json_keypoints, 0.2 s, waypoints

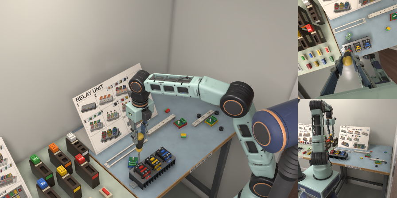R 487 229 269, -1 0 -100, 5 -100 0, 31. Base. Camera -337 883 1382, 58 -49 -65, -62 -78 4
{"arm": {"points": [488.7, 228.7, 388.7, 485.8, 254.5, 268.8, 488.3, 203.7, 268.6]}, "base": [0.0, 0.0, 0.000]}

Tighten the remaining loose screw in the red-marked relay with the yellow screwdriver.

{"arm": {"points": [489.0, 229.0, 385.7, 487.2, 251.4, 266.0, 488.3, 209.3, 265.5]}}
